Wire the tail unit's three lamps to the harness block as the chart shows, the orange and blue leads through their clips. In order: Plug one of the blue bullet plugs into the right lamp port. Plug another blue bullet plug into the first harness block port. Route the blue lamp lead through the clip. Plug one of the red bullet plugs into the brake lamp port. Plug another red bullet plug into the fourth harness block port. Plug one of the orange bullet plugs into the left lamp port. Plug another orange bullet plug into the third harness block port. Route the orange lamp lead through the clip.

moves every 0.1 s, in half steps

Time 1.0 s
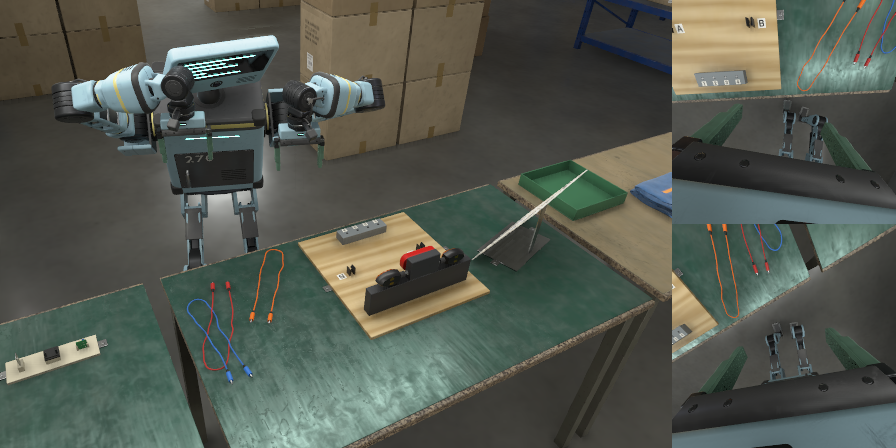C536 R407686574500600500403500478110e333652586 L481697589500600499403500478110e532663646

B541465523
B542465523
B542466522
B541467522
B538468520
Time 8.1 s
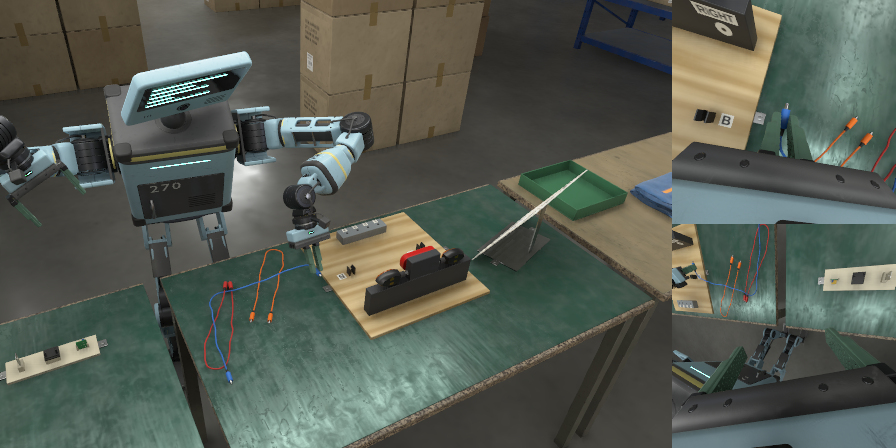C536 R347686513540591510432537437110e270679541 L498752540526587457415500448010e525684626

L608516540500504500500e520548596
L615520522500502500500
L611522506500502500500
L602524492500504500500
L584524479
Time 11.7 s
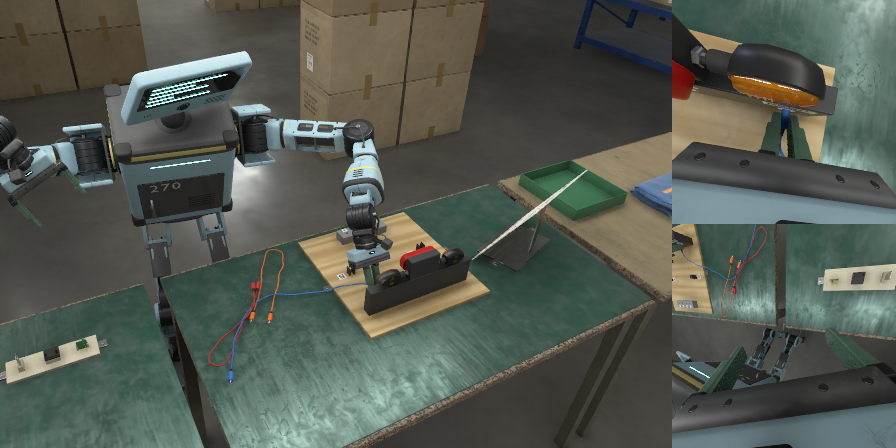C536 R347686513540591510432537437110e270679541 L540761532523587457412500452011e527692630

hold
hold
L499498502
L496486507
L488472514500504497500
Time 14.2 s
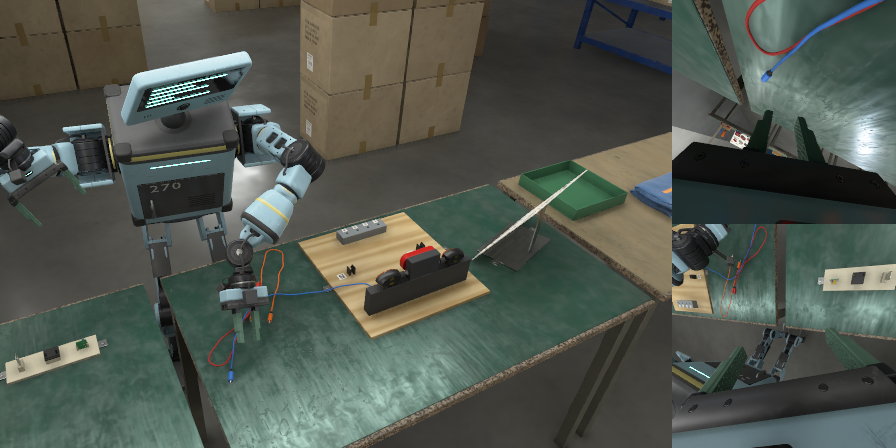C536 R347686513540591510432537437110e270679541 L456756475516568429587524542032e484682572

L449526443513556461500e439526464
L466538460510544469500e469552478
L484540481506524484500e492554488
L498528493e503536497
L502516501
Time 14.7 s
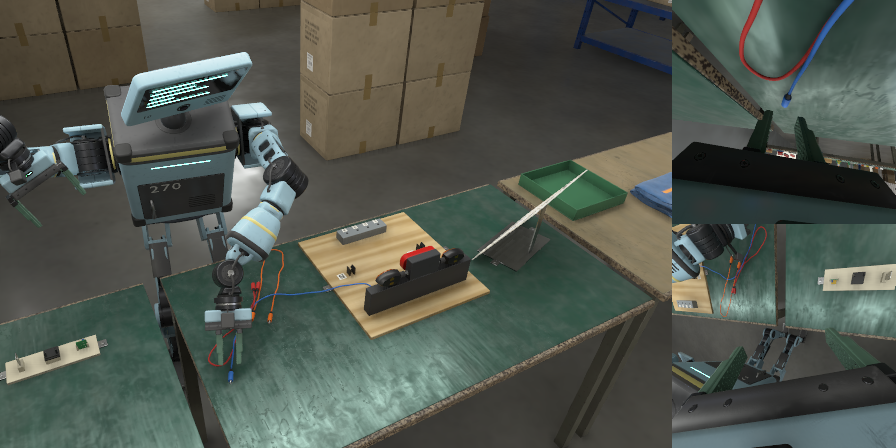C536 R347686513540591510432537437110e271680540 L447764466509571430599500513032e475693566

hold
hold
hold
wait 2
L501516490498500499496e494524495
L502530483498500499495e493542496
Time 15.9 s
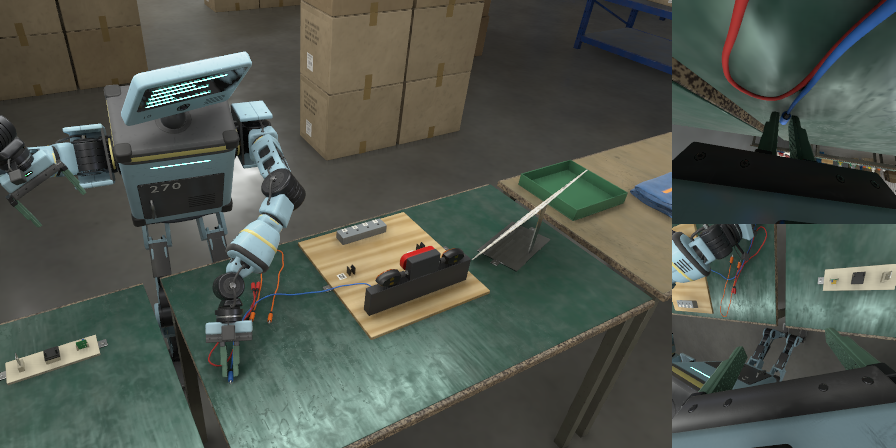C536 R347686513540591510432537437110e270680541 L447772463508571430599500512011e473701565

hold
hold
L500498500
L500484500
L500462500503498500500
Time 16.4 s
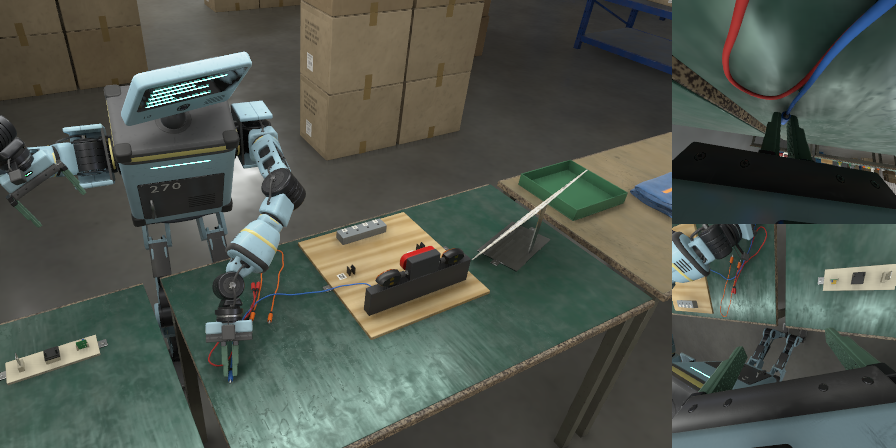C536 R347686513540591510432537437110e271680541 L447771463509571430599500512010e473700565

L502430501509484502500
L498406514516468503500
L494408550522458505500
Re499500502 L490428586525454508500e502422513
L490456613523452510500e513430519
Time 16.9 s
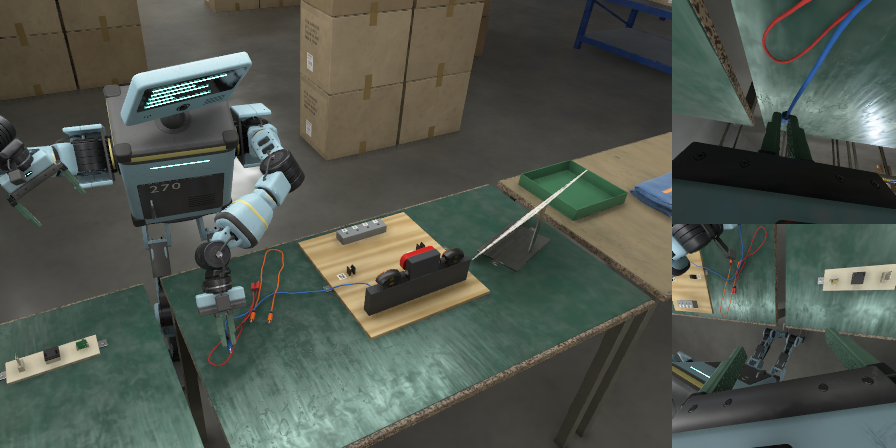C536 R347686513540591510432537437110e270679541 L447752471522579443593501536010e473684567

L490478626522452511500e521448521
L487488629522452514500e526460522
L486488630523452517500e529464525
L487486631520450517500e532466527
L487490631518450518500e538474530
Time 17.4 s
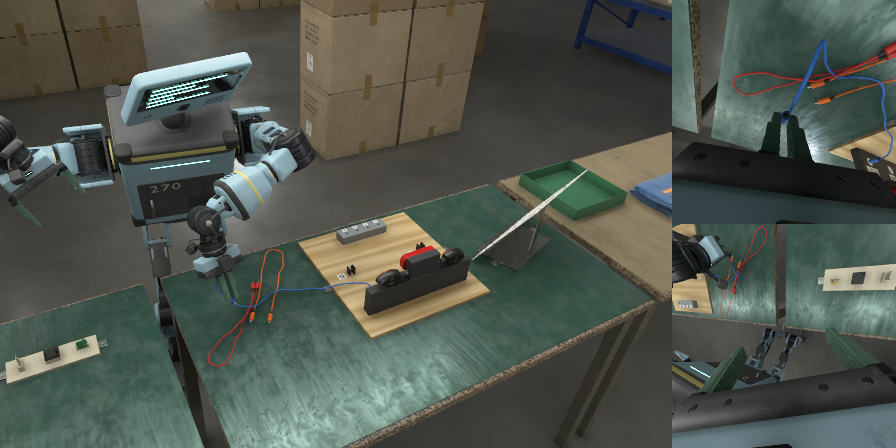C536 R347686513540591510432537437110e270680541 L443746508530592473566501576010e480672573

L486488630516452521500e544476535
L487488629513452522500e550480540
L490488631513452522500e552484544
L494488630510452525500e561486555
L511490625508452525500e574492571
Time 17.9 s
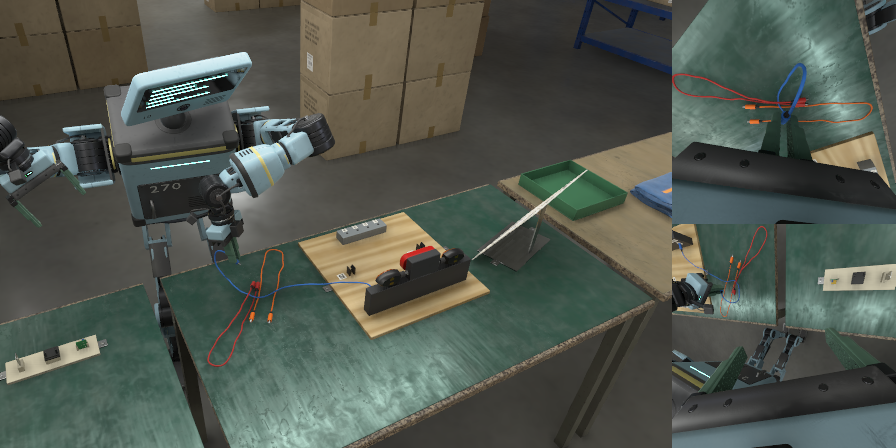C536 R347686513540591510432537437110e270679541 L441743539519598493531501595010e494667585

L527492613506454524500e580500582
L521496571505470515500
R500500500 L506498526
hold
hold
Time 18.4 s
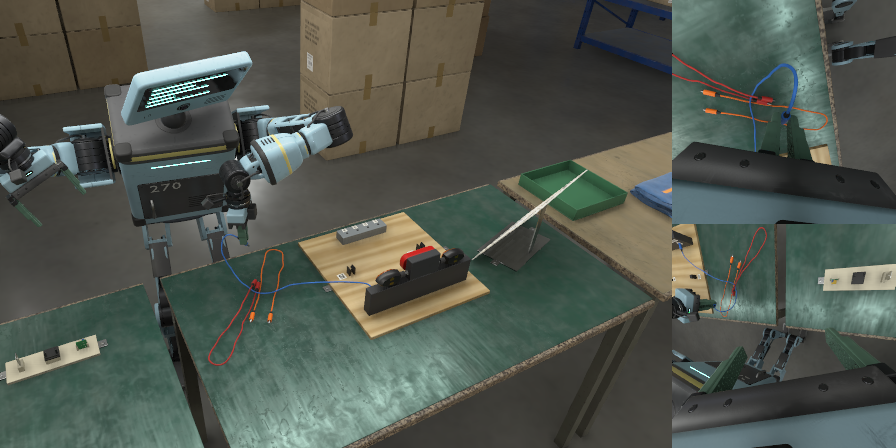C536 R347686513540591510432537437110e270679541 L445741558506600500505500600010e505667596

L543500529499480510500
L589498555499462520500
L612500554496454526500e591550655
L615502535496454523500e570560652
L615502522495456522500e551578644
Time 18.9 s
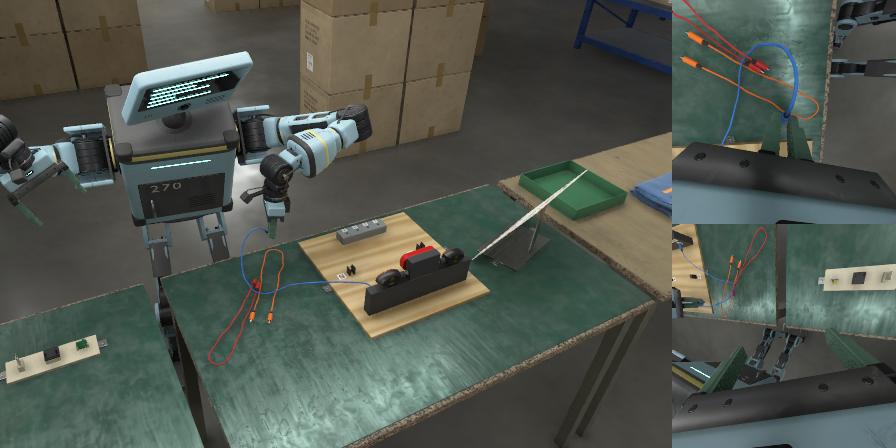C536 R348686513540591510432537436110e270680541 L466741568490599497474500597010e523677626

L619504521493454520500
L621504527490454521500
L618504535489454519500
L613502544486454517500
L608502553484454515500
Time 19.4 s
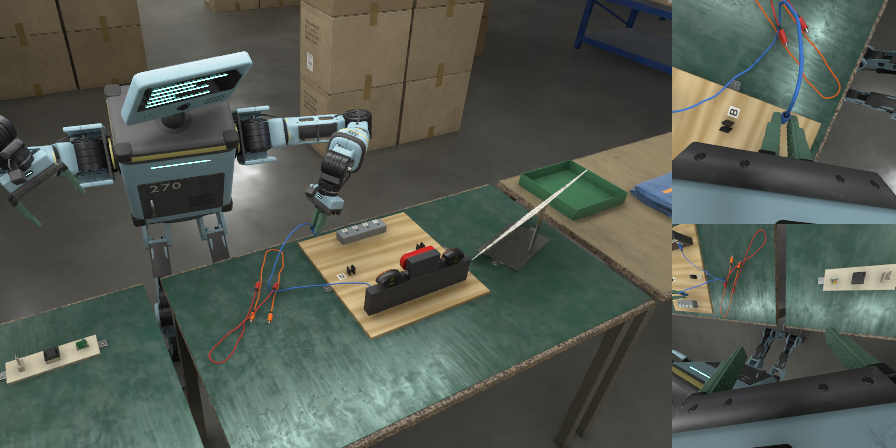C536 R347686513540591510432537437110e270679541 L498742576475595479436500577010e526697663

L604502563484454515500e458570614
L599504572483454514500e449566606
L592504577481456513500e440556601
L589502584481456510500
L589502587479454509500
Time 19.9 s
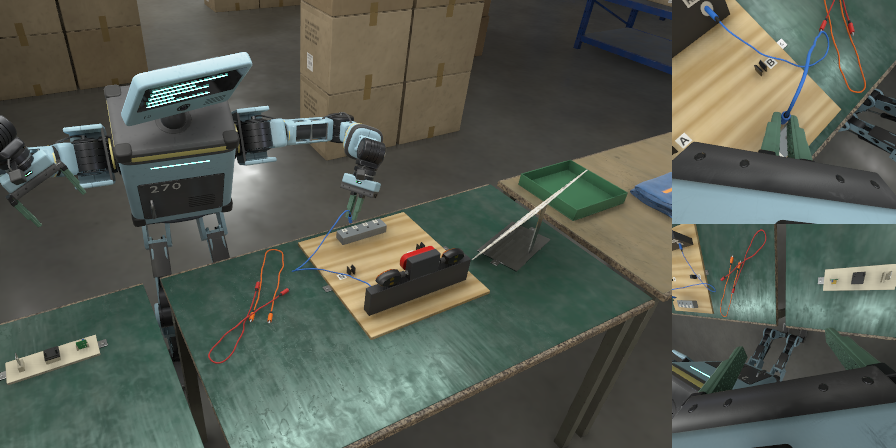C536 R347686513540591510432537437110e270680541 L525742596477585453410500543010e511713692

L589504587478452507500e427548569
L583510582478456505500e433544553
L575518572479460503500e439544540
L555536552483466501500
L532550530489474501500e458522525
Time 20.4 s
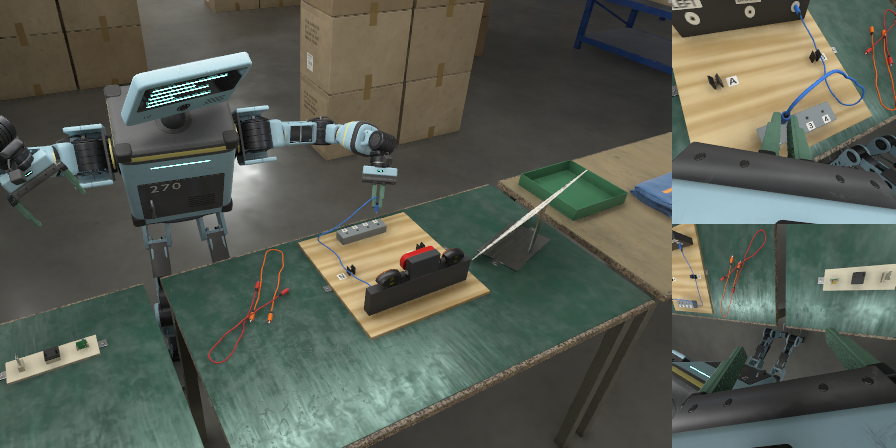C536 R347686513540591510432537437110e270680541 L546747616496573431400500506010e494725706

L515544513494486500500e477500517
L505530504e491490511
L499516502e498490506
Le497498503
hold
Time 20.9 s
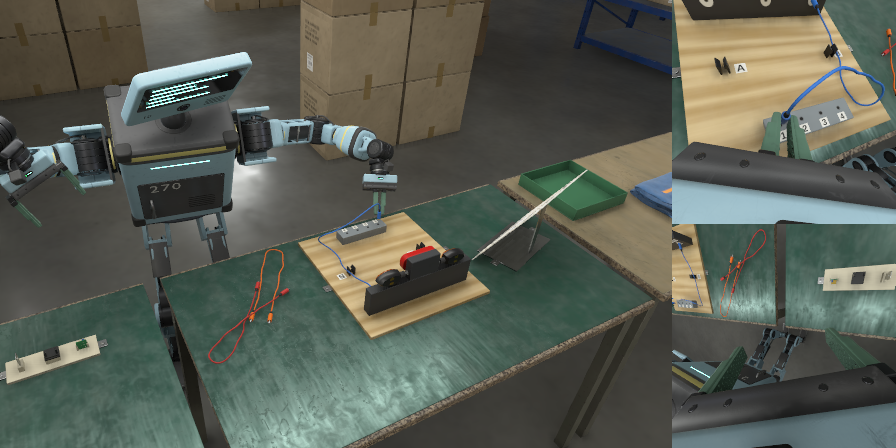C536 R347686513540591510432537437110e270680541 L548754618500571429400500499010e491724709

hold
hold
L500512500499500502500
L502522501
L502522501497500500500
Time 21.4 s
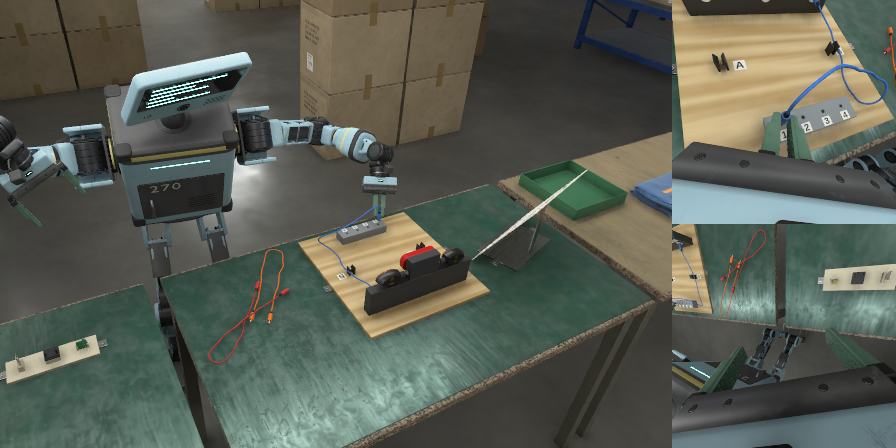C536 R347686513540591510432537437110e270680541 L548757618500570429400499499010e491725709

L500520500
L499520502
L500520500
L500524500
L500528500
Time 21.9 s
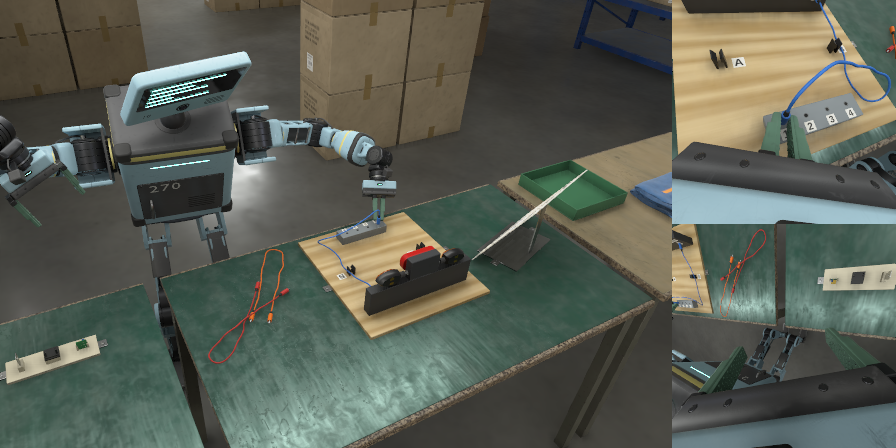C536 R347686513540591510432537437110e270679541 L548761618500569427400500499010e490727709

L500526503
hold
hold
L500508500
L500500500
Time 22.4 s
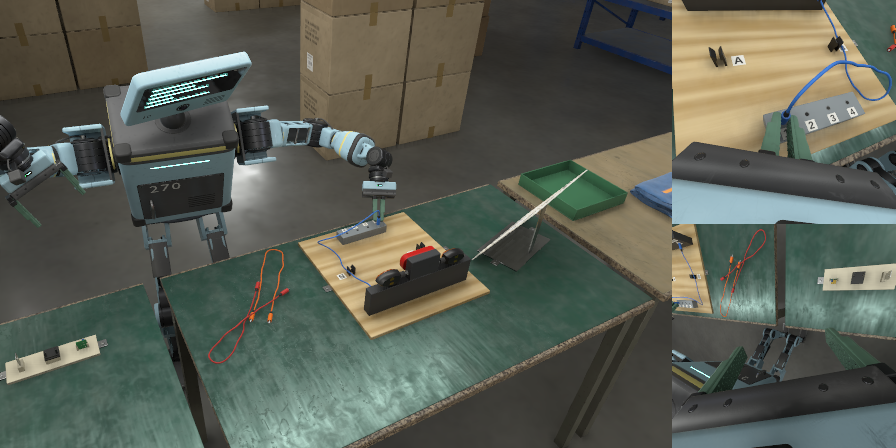C536 R347686513540591510432537437110e270680541 L548761618500569428400500499010e489727709

L500498500
hold
hold
hold
L500496500500500500513
hold
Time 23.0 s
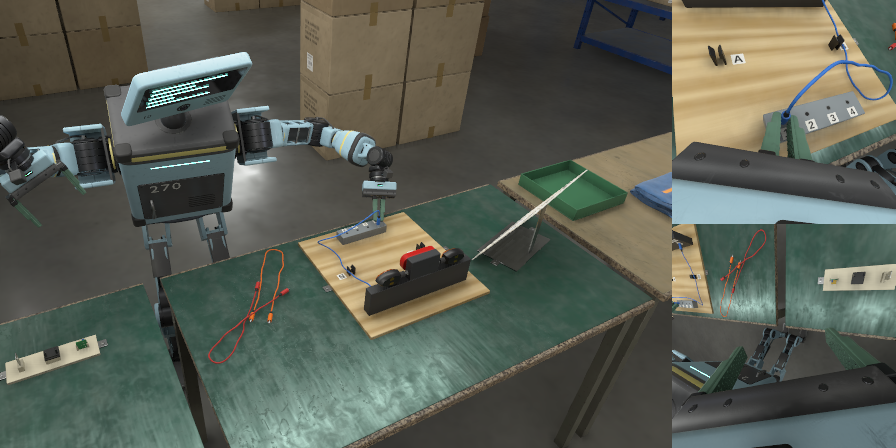C536 R347686513540591510432537437110e270680541 L548761618500570428400499499013e490726709

hold
L499502502
L500500503
L500486506
L501468508e499498502
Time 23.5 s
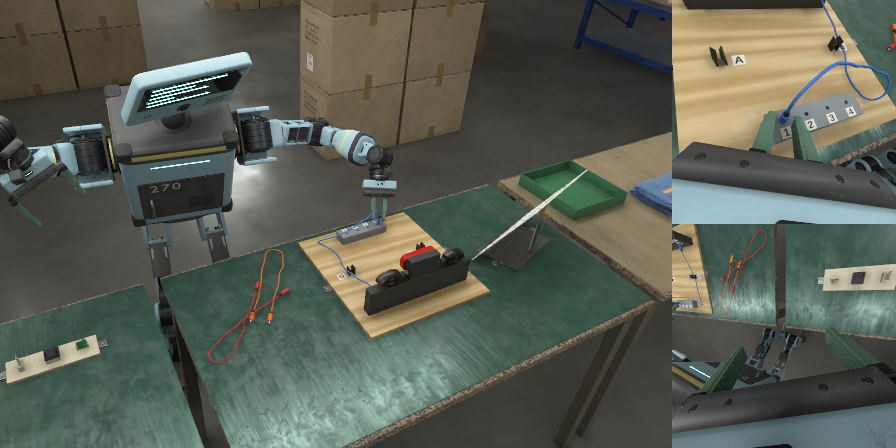C536 R347686513540591510432537437110e270680541 L548760619500570428400499499023e490725709

L498440511506498502500e506482502
L494418510511496502500e513464503
L477422480520496501500e527454497
L460440445523494501500e544448482
L450466417524494502500e560452464
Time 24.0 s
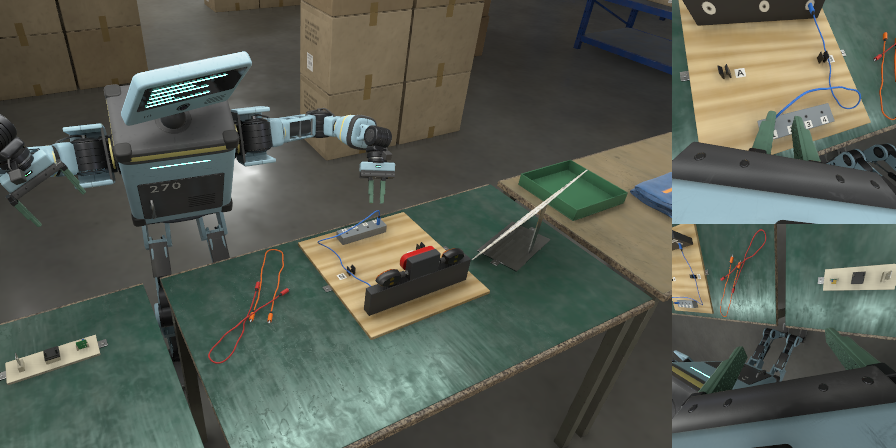C536 R347686513540591510432537437110e270680541 L543742615502578438400499495023e495716708

L444490405524494502500e571454445
L445500401524494502500e577454432
L445504401524494502500e580458413
L444500399524494502500e580464395
L444500402524494502500
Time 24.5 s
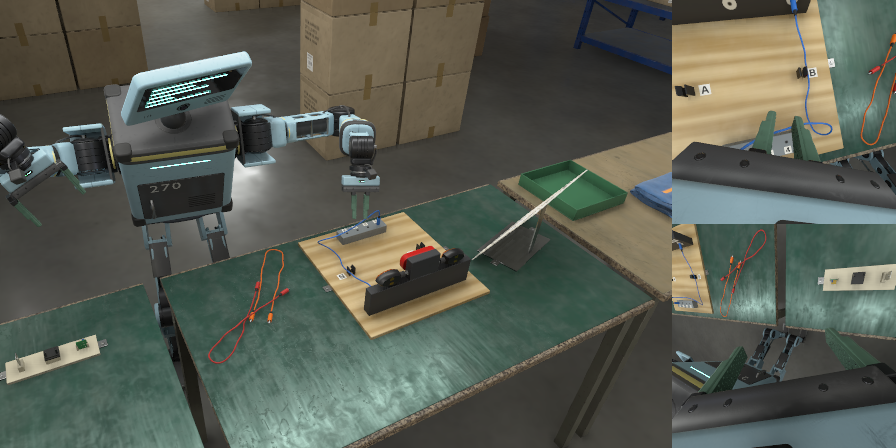C536 R347686513540591510432537437110e270679541 L528740588503591458401498490023e516704687

L447514408524494502500
L454530416523494501500
L467556443520496501500
L482576469519496503500
L493578489514496502500
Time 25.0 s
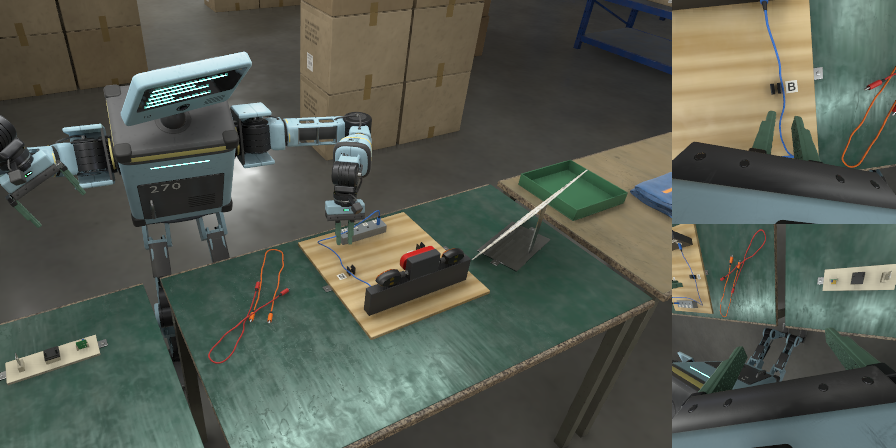C536 R347686513540591510432537437110e270679541 L517752570503598478401499484023e527698659

L498566499510498501500
L500546500
L499528502
L500512500
hold
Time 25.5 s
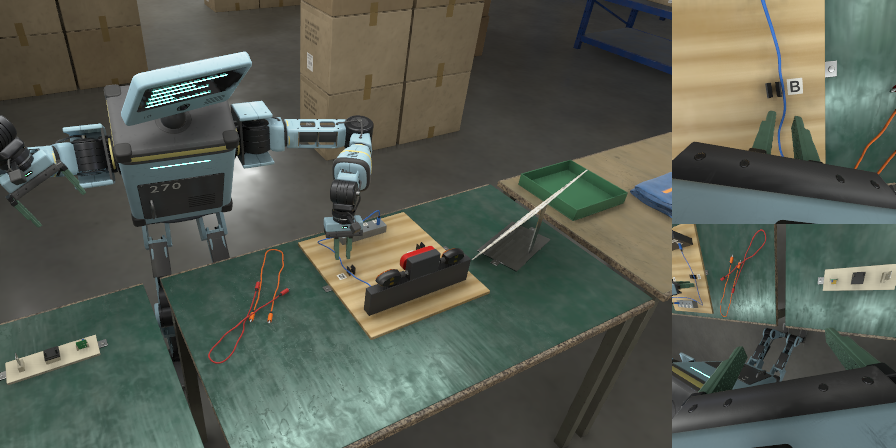C536 R347686513540591510432537437110e270679541 L517763570503598483401500484023e527700655

hold
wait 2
L500516503503498500497
L500530503
L499532502503500500500
L499526502502500501495
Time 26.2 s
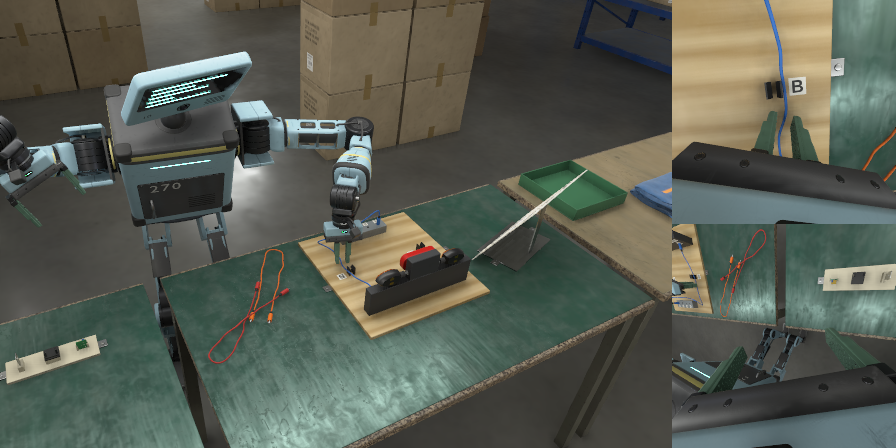C536 R347686513540591510432537437110e270679541 L517767570503599484402500483020e528701654

L500516500
L500506500500500500485
hold
hold
hold
L500498500500498500500
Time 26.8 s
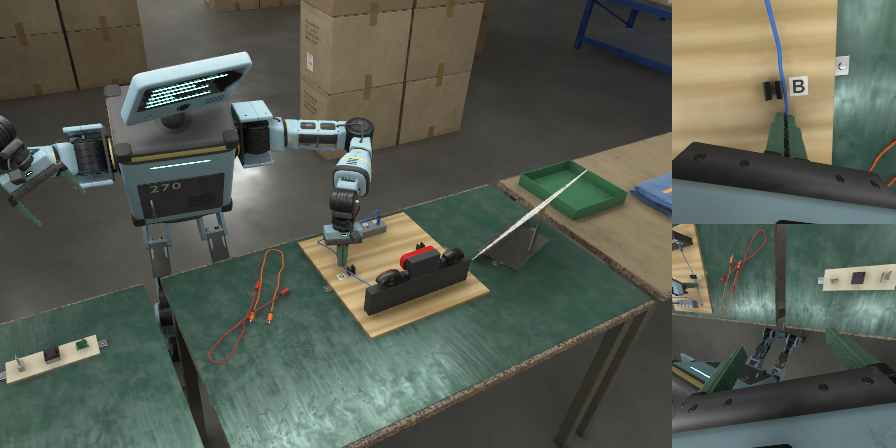C536 R347686513540591510432537437110e270679541 L517770570503599485402500483003e528701653

L500490500504490501500
L500478500511478502500
L503466500516468503500
L507462501518462507500e504482474
L510476503513468506500e501484480
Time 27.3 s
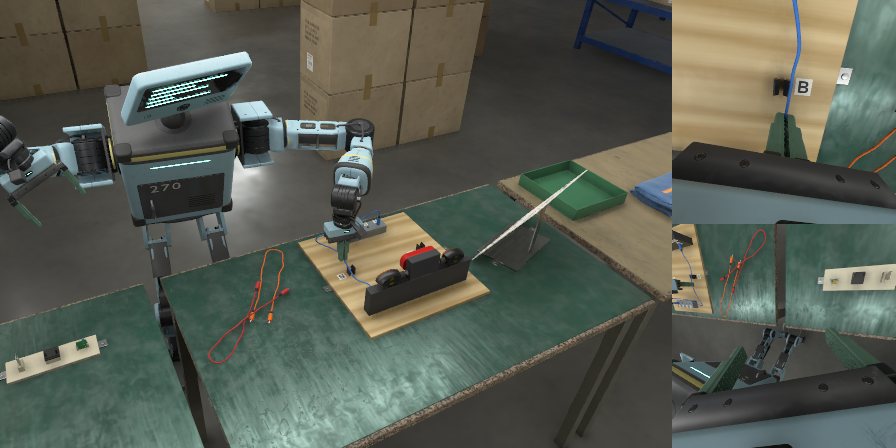C536 R347686513540591510432537437110e270680541 L518764570501600496408500461003e528699649

L511492502510480503500e500496487
L506500502506490502500
hold
hold
hold
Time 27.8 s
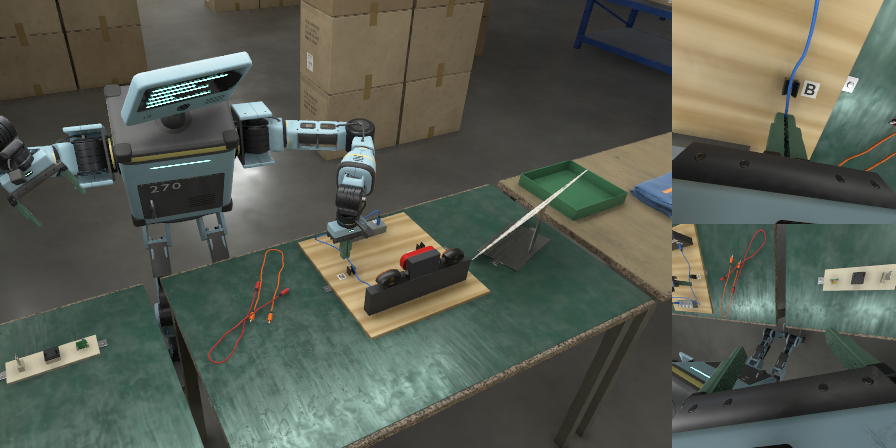C536 R347686513540591510432537437110e270679541 L519762571500600500412500452003e528699647

hold
L498510499506500502500
L497520497512500505500
L497528495515500507500
L501530496512500508500
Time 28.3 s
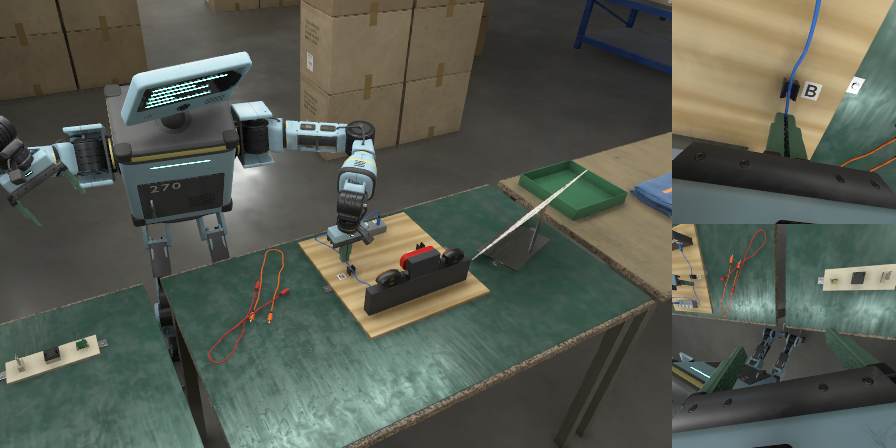C536 R347686513540591510432537437110e270679541 L518766570496600508412500452003e528699642

L502528494510506506500
L501522496509512505500
L501514498504518501500
L500506500502520501500
L500502500500512500500
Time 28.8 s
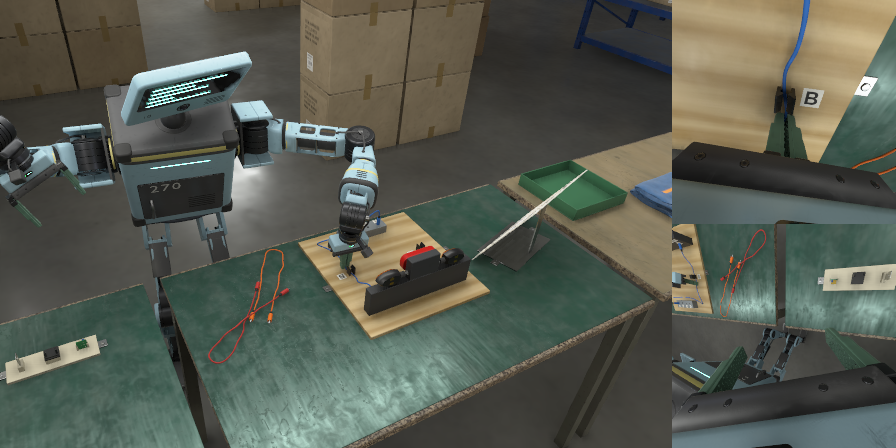C536 R347686513540591510432537437110e270679541 L519771569494599514408500461003e528701637

L500500500500504500500
hold
hold
L501500498500500500540
L501500498500500500540
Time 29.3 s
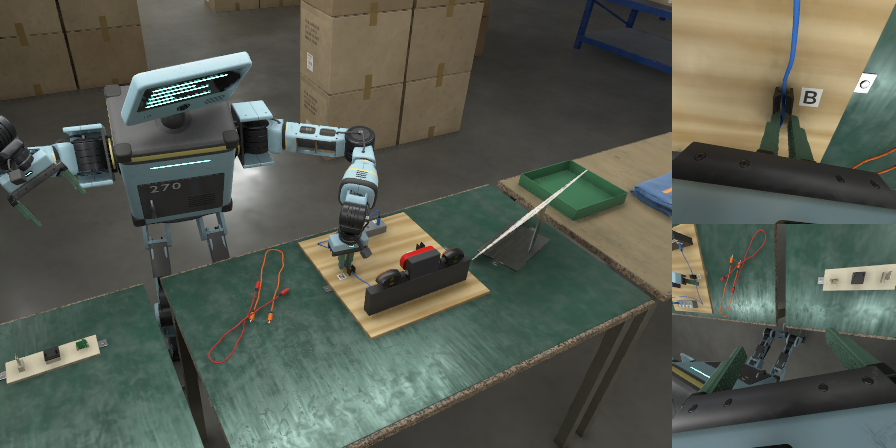C536 R347686513540591510432537437110e270679541 L519771569495599515406500465020e528701637

L500500500500500500540
L500500500500500500533
hold
hold
hold
hold
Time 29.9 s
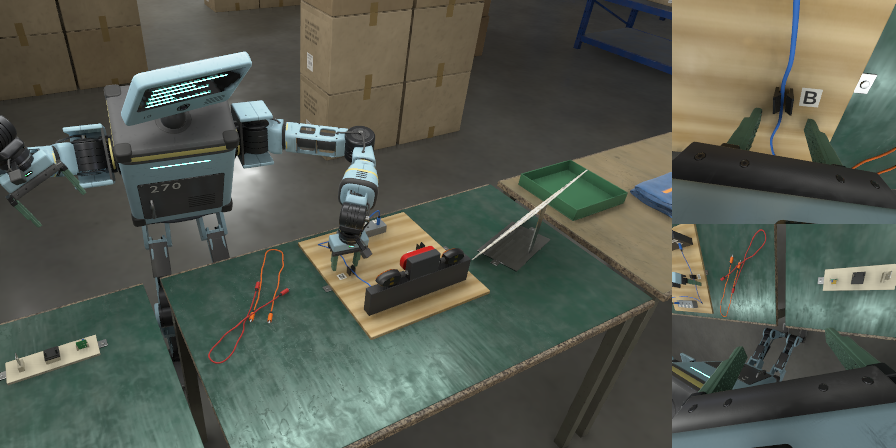C536 R347686513540591510432537437110e270679541 L519771569494599515406500465060e528701637

L500486500
L501468498
L506444490
L514430478498498499460e499474486
L530452449493492496460
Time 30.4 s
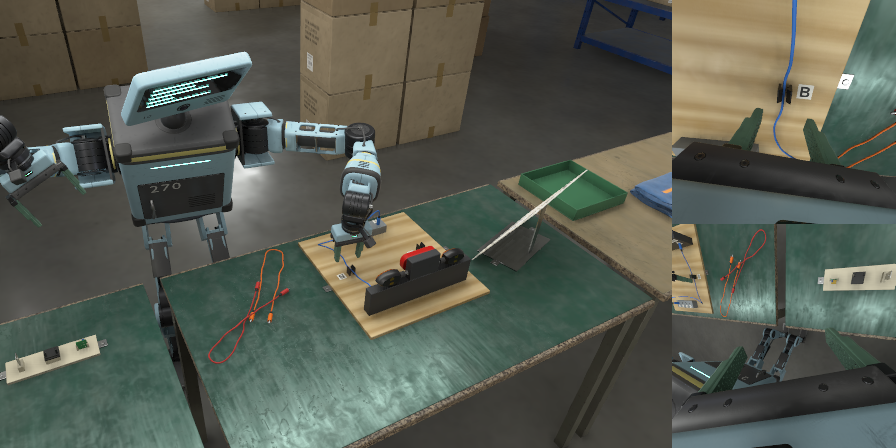C536 R347686513540591510432537437110e270680541 L521759565495599513407500464050e528697636

L544488427485486493460
L543506429484484491460
L537506442485486493471
L525504458488490495500
L515502476493494496500
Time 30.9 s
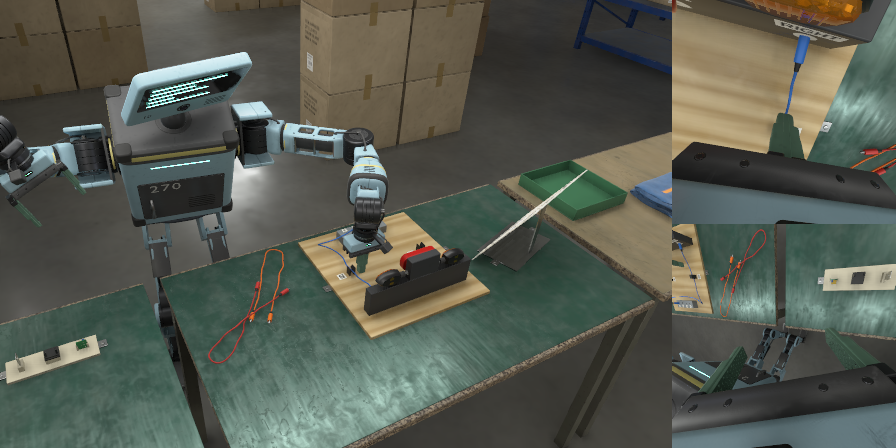C536 R347686513540591510432537437110e270680541 L530759550499600501412500453000e527697627

L508502488
hold
L500500500
hold
hold
hold
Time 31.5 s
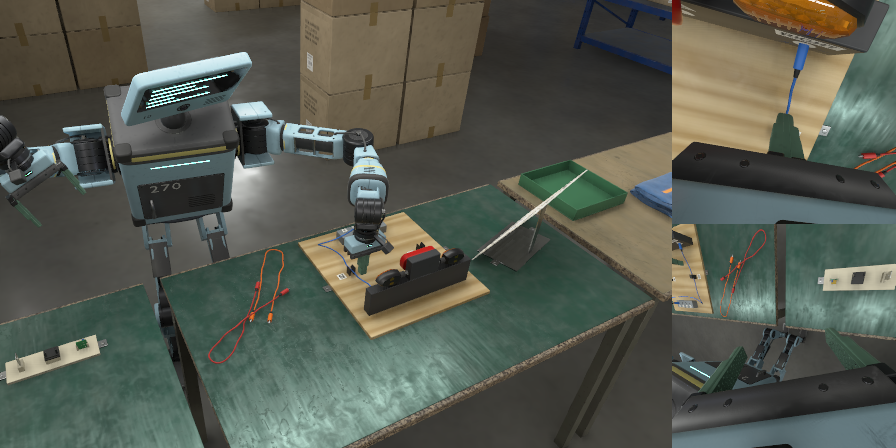C536 R347686513540591510432537437110e270680541 L531759549500600500412500452000e526697626

L497514497
L494528498
L496542499e499510492
L498546499e498508493
L500538500
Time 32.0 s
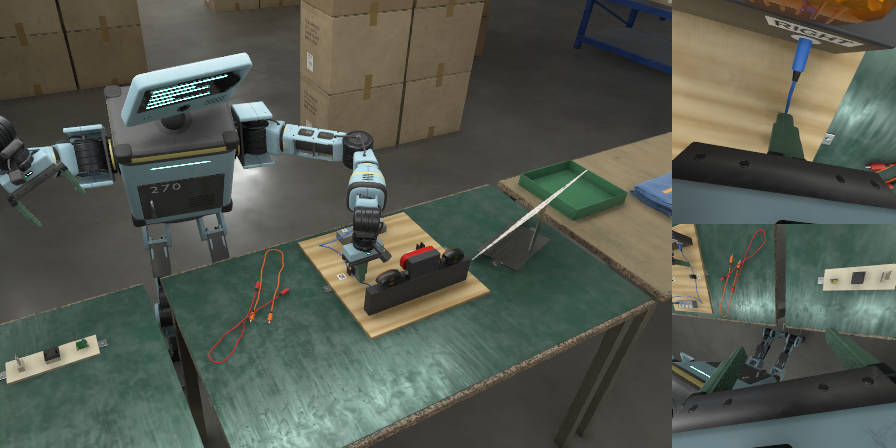C536 R347686513540591510432537437110e270680541 L530767549500600500412500452000e526699625

L500526500
L500516503
L500506500
hold
hold
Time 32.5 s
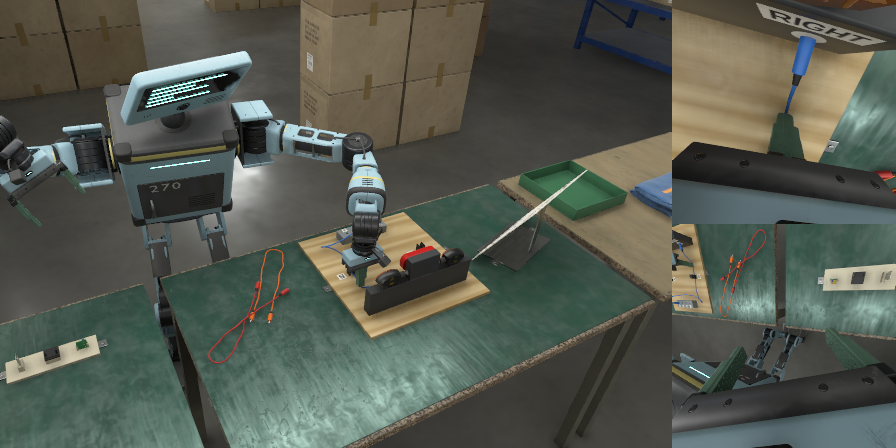C536 R347686513540591510432537437110e270679541 L530770548500600500412500452000e526701624

L500486503
L494466500500496500510
L474446494500474494508
L447440489498452487510
L429456484497438482500
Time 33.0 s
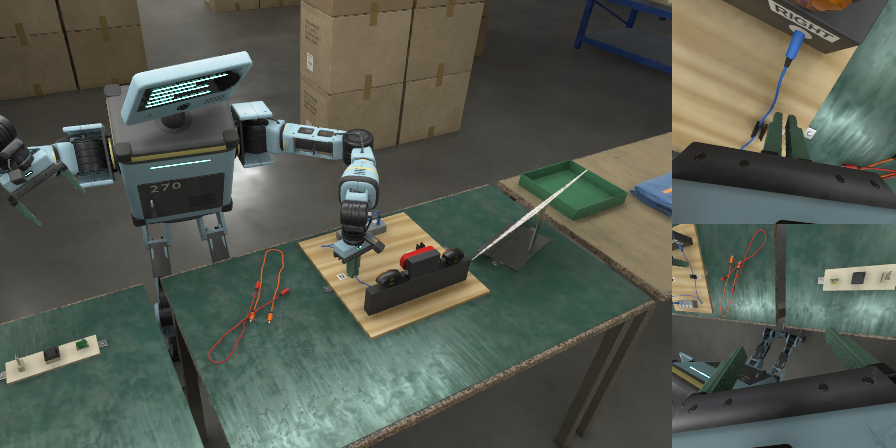C536 R347686513540591510432537437110e270679541 L523759547507600499426504432013e526697625

L421480482498432480500e488480458
L418494482498428480508e483482443
L415498482496426480500
L412498483496426480508
L408496482496422480500
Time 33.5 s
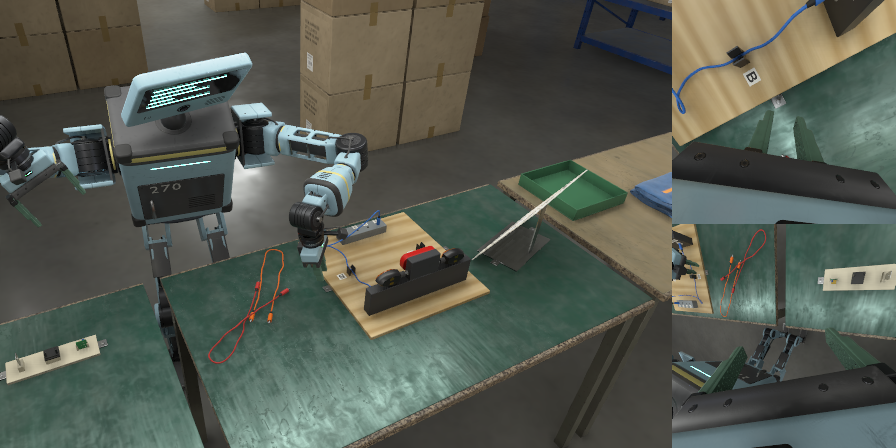C536 R347686513540591510432537437110e271680540 L502757543522597505480510403029e521694610

L405500482497420479503e452492412
L403502481497416476500e442492408
L402504479497416476500
L429512487497440485500
L464512493497468492500
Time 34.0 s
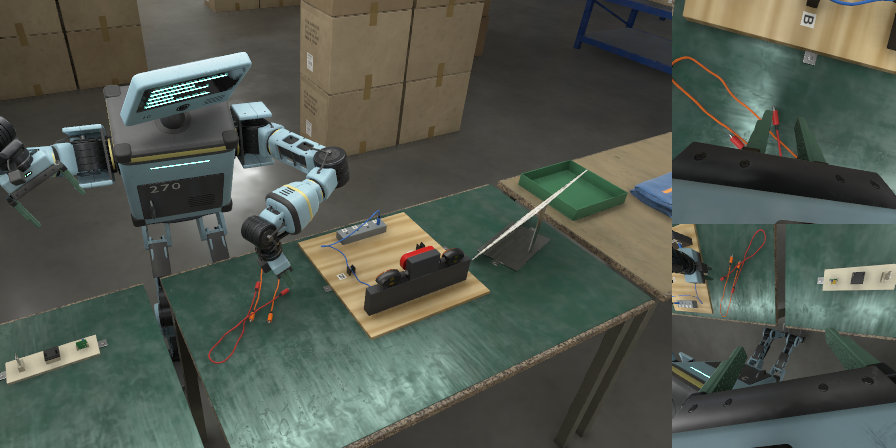C536 R347686513540591510432537437110e270679541 L477759538531592522549504413032e506694587

L486514498498480496500
L486516498498484496500
L476518498500486497500e471464475
Re500500500 L480518496500486497500e452412470
L495514496498488496500e459424478
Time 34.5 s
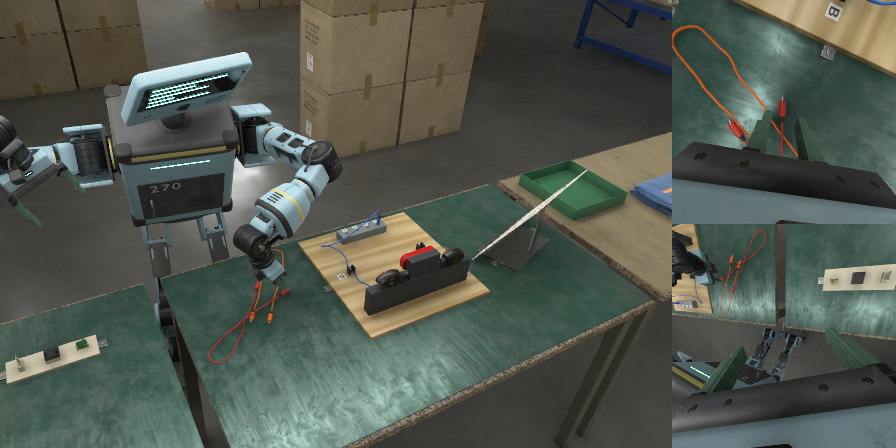C536 R347686513540591510432537437110e270679541 L472763538531591526562501422032e499687581

L503518500e478468489
L502516501500498500500e491492495
Le497500497
hold
hold
hold
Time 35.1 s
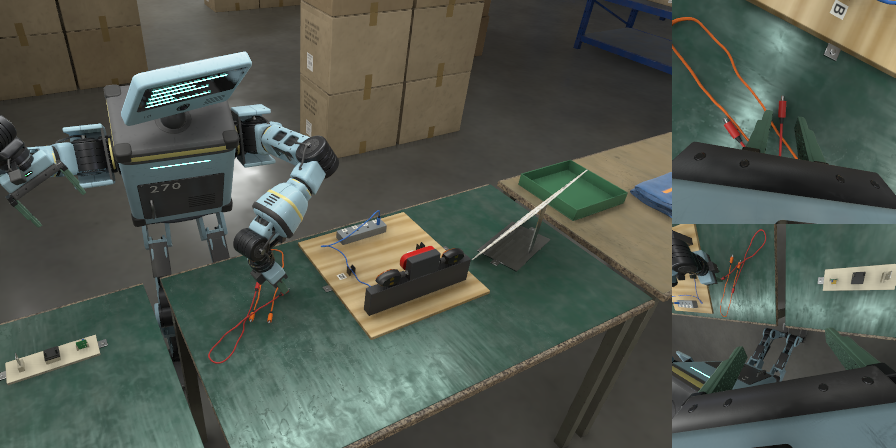C536 R347686513540591510432537437110e270679541 L472766538531591527565500424032e496683580

L505518510500502500492e502500501
L510534516500504500490e500494503
L508536515e497500497
L503526508e494500495
L503516503e495500496
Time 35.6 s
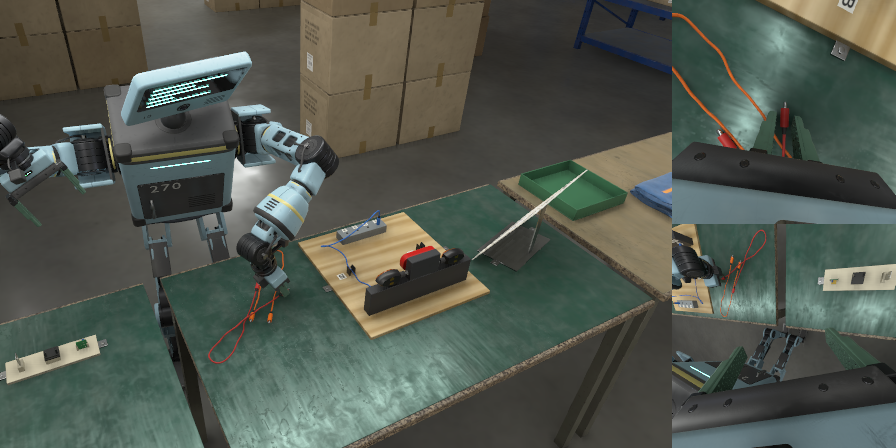C536 R347686513540591510432537436110e270679541 L474772540532591526563500423022e495682579

L502510501500500500478e500502500
L500504500
hold
hold
L499498502
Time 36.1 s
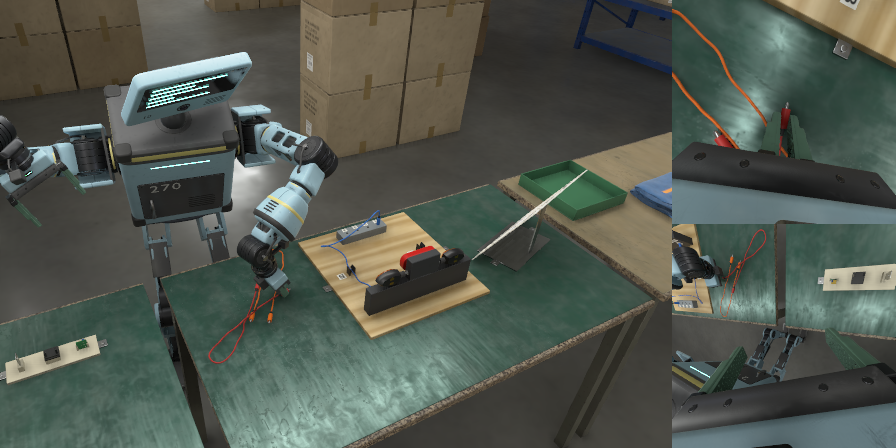C536 R347686513540591510432537437110e270680541 L474773540532591526563500423011e495682579

L499486502
L503466503500504500500
L513438509500516500500
L527418521500530503500
L549420542502540501500e560462575
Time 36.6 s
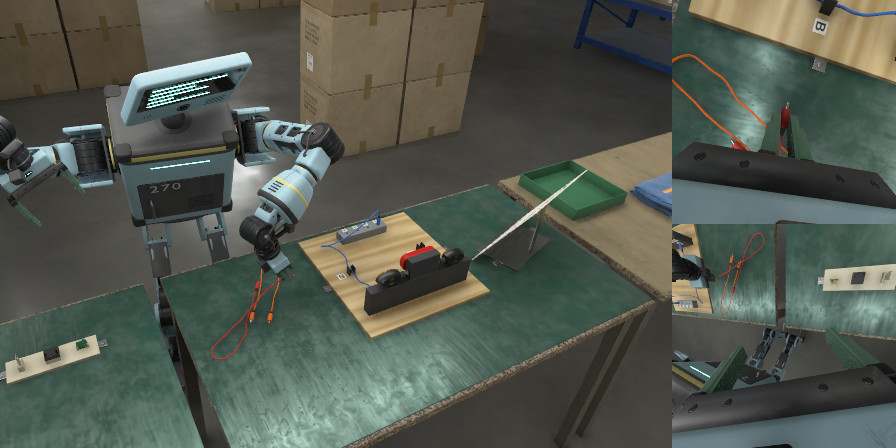C536 R347686513540591510432537437110e270680541 L477761543534591522554500416011e499675585

L570434560500544500500e583490600
L583448569500546500500e589508618
L586456571500546500500e581518630
L585458573501546498500e567526634
L584458572501544498500e556536643
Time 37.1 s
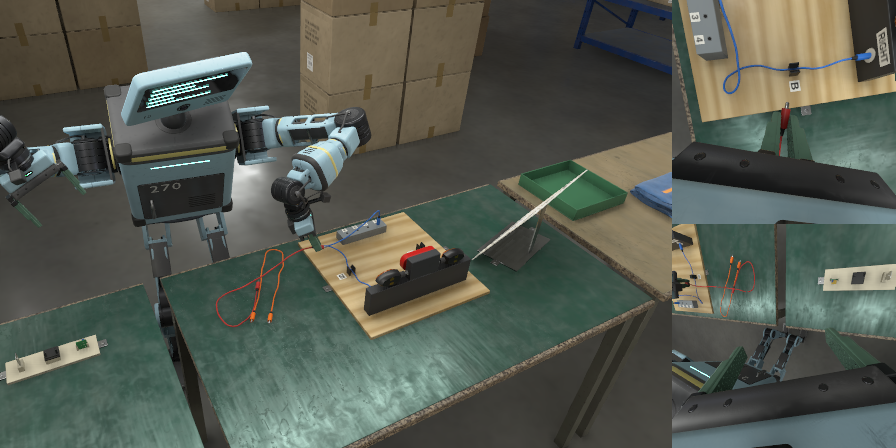C536 R347686513540591510432537437110e270680541 L499746561540591505513500401011e521677618

L585458570500544500500e543550650
L586460568502546501500e527562650
L590466564501546498500e511568644
L598476555501546498500e497568629
L606494533500546500500
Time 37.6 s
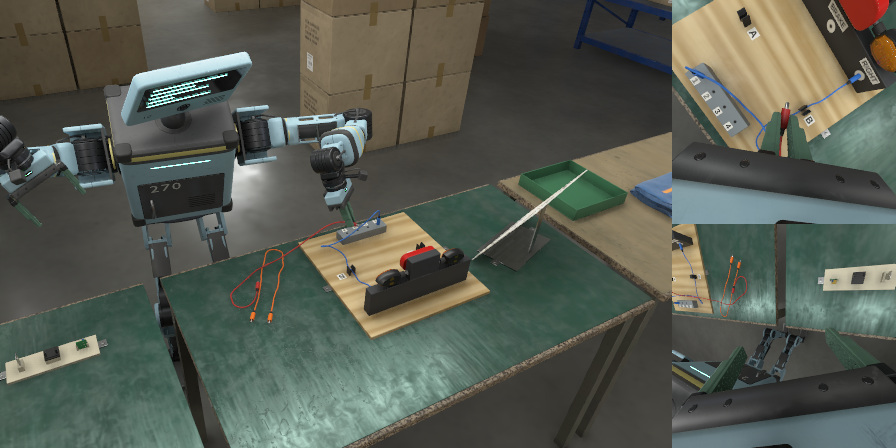C536 R347686513540591510432537437110e270680541 L523737578538591488470500404011e527693657

L610516507500546500500
L605540476501546498500
L594556454500546497500
L582566441498548499500
L576566436500548500500
